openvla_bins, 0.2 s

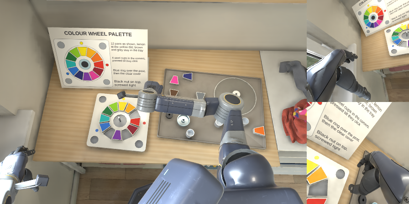R -18 -20 1101, 1 42 91, 15 -90 41, 37, tips 15 11 125, 15 82 126, 6 43 74, -10 41 66, -22 39 60. L -376 211 778, 1 41 91, 33 86 -39, 96, tips 15 12 123, 21 -106 124, 4 -106 125, -13 -107 122, -28 -104 102. Base. Camera 1847, 0 -41 -91

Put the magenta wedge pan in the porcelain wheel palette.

158 99 141 128 129 130 99 128 128 128 128 128 128 128 128 128 128 128 128 128 128 128 128 128 128 128 128 128 255 128 128 128 128 128 128 128 128 128 128 128 128 128 128 128 128 128 128
